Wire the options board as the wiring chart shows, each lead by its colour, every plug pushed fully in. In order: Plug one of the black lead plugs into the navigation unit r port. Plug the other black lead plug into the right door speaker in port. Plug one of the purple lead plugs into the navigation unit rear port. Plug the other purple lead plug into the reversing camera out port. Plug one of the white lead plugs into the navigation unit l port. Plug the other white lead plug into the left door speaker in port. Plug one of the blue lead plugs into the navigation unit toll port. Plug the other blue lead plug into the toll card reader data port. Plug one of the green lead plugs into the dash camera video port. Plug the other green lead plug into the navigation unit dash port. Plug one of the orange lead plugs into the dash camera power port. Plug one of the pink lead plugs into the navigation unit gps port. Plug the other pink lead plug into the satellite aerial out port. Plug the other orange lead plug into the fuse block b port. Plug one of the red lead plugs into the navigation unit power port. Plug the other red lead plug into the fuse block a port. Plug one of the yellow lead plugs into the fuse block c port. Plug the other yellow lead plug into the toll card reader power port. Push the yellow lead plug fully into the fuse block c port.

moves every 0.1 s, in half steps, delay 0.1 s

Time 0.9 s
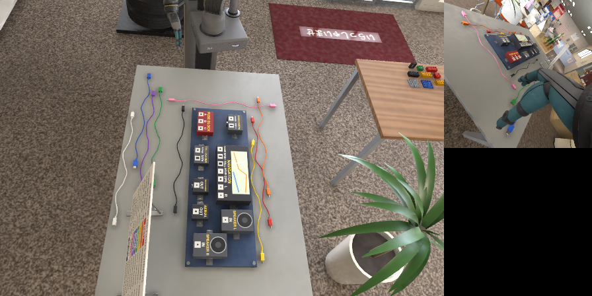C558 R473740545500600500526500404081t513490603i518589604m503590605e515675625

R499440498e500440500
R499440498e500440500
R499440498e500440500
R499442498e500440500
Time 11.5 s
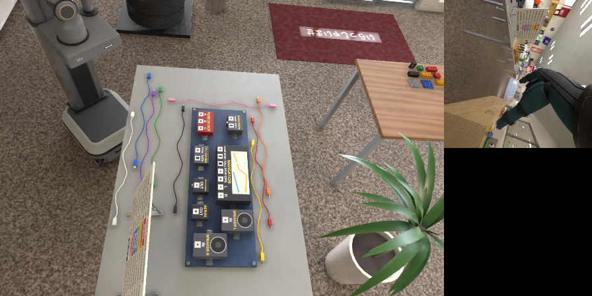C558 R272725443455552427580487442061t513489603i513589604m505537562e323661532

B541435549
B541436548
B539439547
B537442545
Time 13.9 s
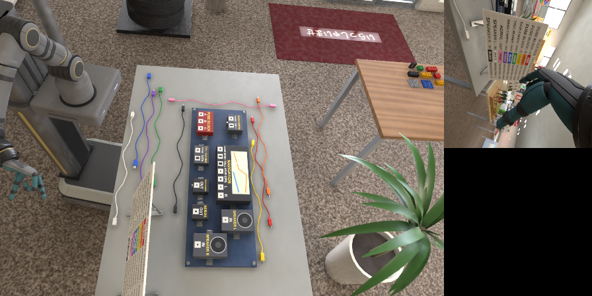C558 R386725333509552415599488503061t513489603i513589604m505537562e372661436

B550497556
B539497543
B525498529
B511499513
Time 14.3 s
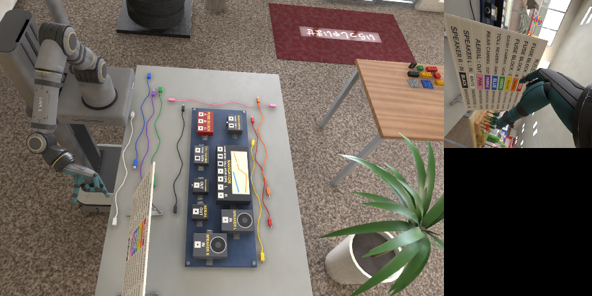C558 R428725335523552418597488519061t513489603i513589604m505537562e397661434

hold
hold
hold
hold
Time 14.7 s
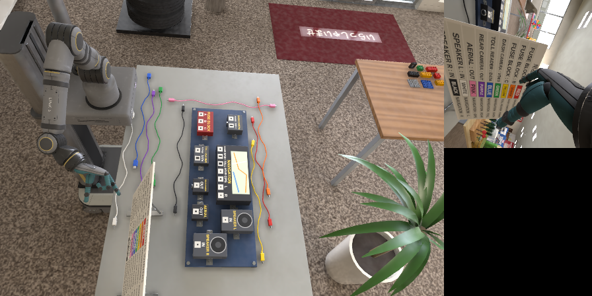C558 R433725336525552418597487521061t513489603i513589604m505537562e401661434

R516468502499498498500t500503501i500498501
R529436502498498495500t500508501i500492501
R552402503495494489500t500511501i500489501
R568382505495492485500t500512500i500488500
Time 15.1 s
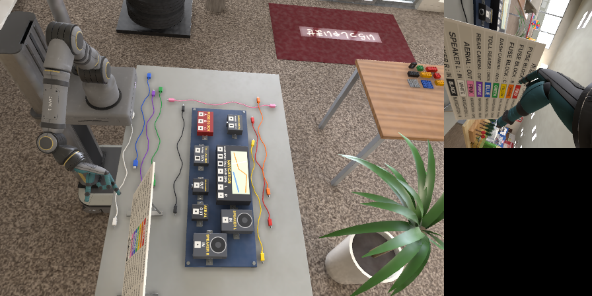C558 R434722336526552418597487522056t513493604i513586605m505537562e401660435

R582376507496490480500t500511500
R591374512497490477500t500512500i500492499
R598378520498488477500t500514500i500488500
R604382528502486475500t500512500i500487500
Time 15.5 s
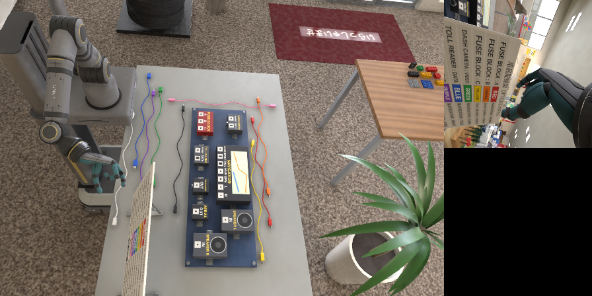C558 R445704337533547418594479526035t513507605i513572605m505537562e402658440

R608388537507484475500t500502500i500497500
R609394544510482474500t501510498i501490498m500500498
R611400554513480475500t500501500i500497500m500499500
R613408562515478476500t500504499i500495499m500499500
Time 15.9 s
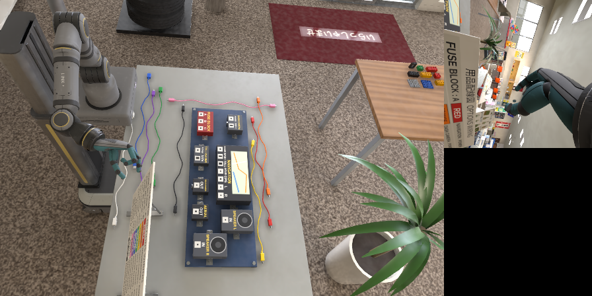C558 R460687342545544422589467532019t513518604i513561605m505537562e404657443

R612416571520476476500t501512497i501488497m500500498
R614426579523474477500t500502500i500499500m500501500
R610436589527472477500t500508499i500493499m500500499
R607448599530470480500t499493502i499508502m500500502
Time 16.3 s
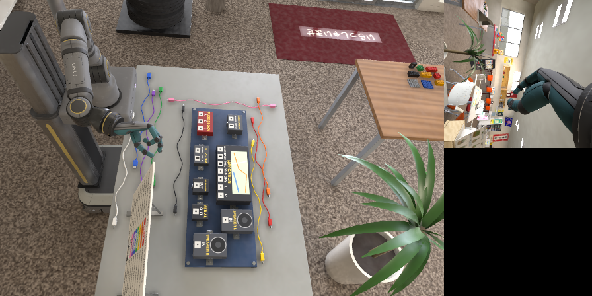C558 R477674351559545432580453538005t514527603i514551603m505536561e406657445

R601464609535470485500
R596478617538470487500
R588496625542470492500
R580510631544470496500
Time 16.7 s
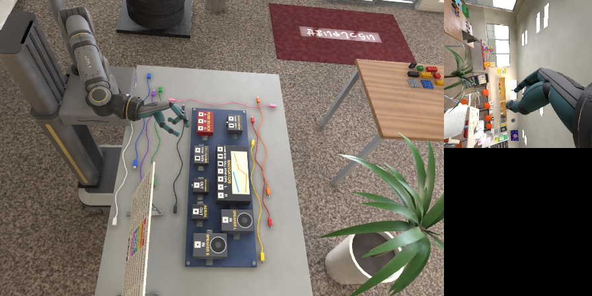C558 R492668365571547447570441540013t513521604i513558605m505536562e407656448

R568528634546472499500
R555542635545472504500
R544558634548474509500
R533570630548474514500
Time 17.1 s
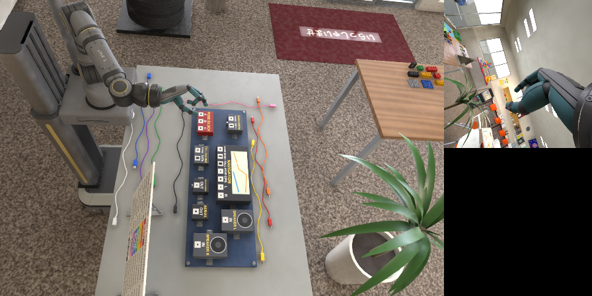C558 R504670385578555470562430536016t513520605i513559605m505536563e408655452

R524582627547476517500
R515590622546478519500
R506598618545480522500
R500604614544482524500
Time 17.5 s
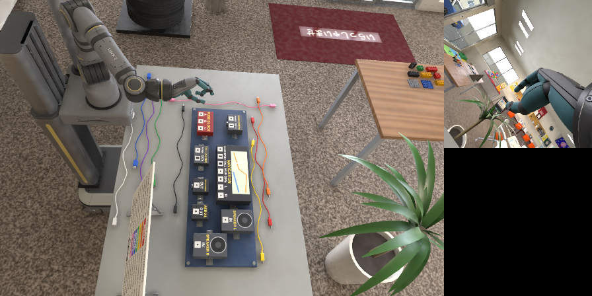C558 R509680405577564494563427526016t513520605i513559605m505536563e407655457

R492610606543484527500
R488616602542484530500
R482620598540486531500
R478622593539486533500
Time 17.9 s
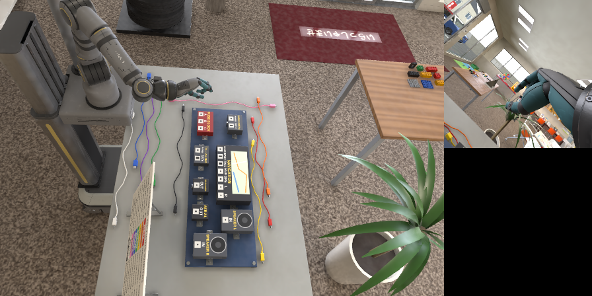C558 R508698425567572519570430514016t513520605i513559605m505536563e406654459

R473624588538488536500
R471628583537488538500
R467630578537490538500
R465632574536492541500e530510454
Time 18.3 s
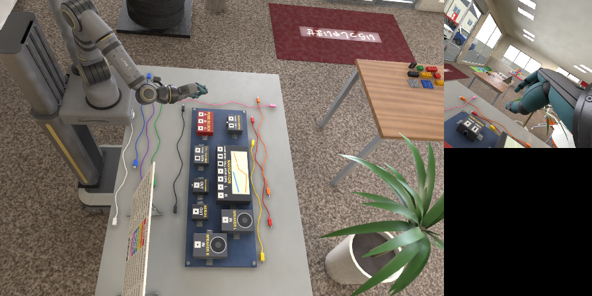C558 R504717439552576538581441506016t513520605i513559605m505536563e408655457

R464634571536492541500e534516443
R461636565534494542500e542522431
R459638560534494542500
R456640554533496545500
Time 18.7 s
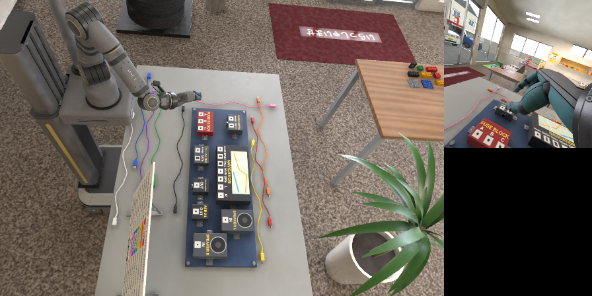C558 R499734449537577552590456501016t513520605i513559605m505536563e413657450

R455642551533496545500
R453644547531496545500
R456642544528498544500
R459636540527498541500
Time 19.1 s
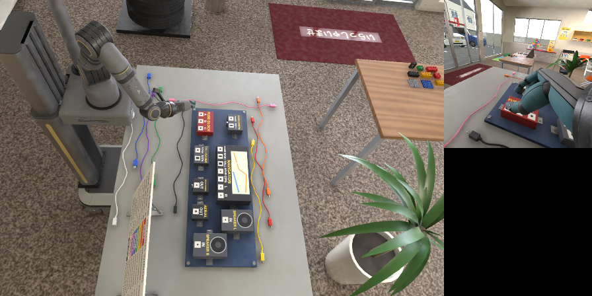C558 R491758458517572568598480497016t513520605i513559605m505536563e422663436

R469622529518498531500
R479602518512498521500
R489570509
hold
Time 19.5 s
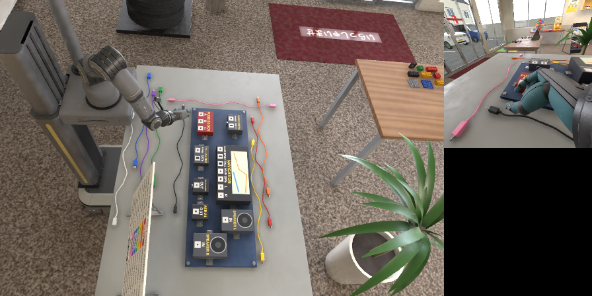C558 R486777464504565576600498497016t513520605i513559605m505536563e432676425

hold
hold
hold
hold
